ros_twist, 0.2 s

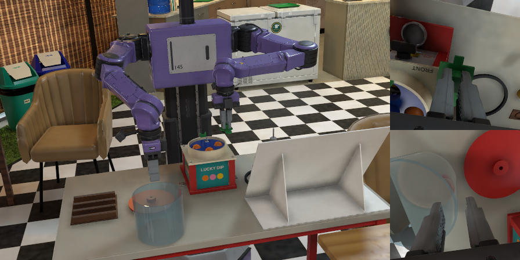R 664 -239 159, 0 0 -100, -100 1 0, 30. L 367 70 176, 0 0 -100, 1 100 0, 11. Base. Camera 1896 -327 770, -92 17 -36, 20 98 -5

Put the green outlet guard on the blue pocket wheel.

right_twist: {linear: {x: 0.000, y: 0.000, z: 0.000}, angular: {x: 0.00, y: 0.00, z: 0.00}}
right_gripper: {position: 0.030}
left_twist: {linear: {x: 0.100, y: -0.172, z: 0.095}, angular: {x: 0.00, y: 0.00, z: 0.00}}
left_gripper: {position: 0.000}
cmd_vel: {linear: {x: 0.000, y: 0.000}, angular: {z: 0.00}}
